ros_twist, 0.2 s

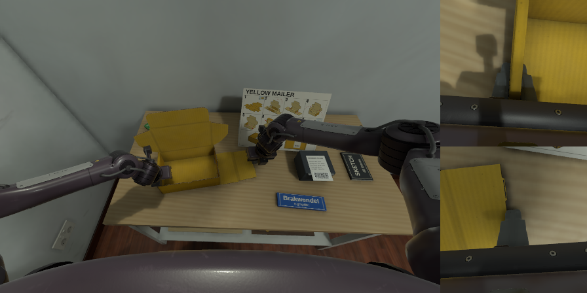R 545 -156 17, 19 10 -98, 14 -99 -7, 0. L 472 244 21, 41 7 -91, 17 -99 0, 9. Base. Head 0 54. Camera 125 -4 719, 58 0 -81, 0 -100 0

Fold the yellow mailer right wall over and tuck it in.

right_twist: {linear: {x: -0.003, y: 0.011, z: 0.060}, angular: {x: 0.56, y: -0.10, z: -0.09}}
right_gripper: {position: 0.000}
left_twist: {linear: {x: 0.000, y: 0.000, z: 0.000}, angular: {x: 0.00, y: 0.00, z: 0.00}}
left_gripper: {position: 0.008}
cmd_vel: {linear: {x: 0.000, y: 0.000}, angular: {z: 0.00}}
head: {pan: 0.00, tilt: 0.00}
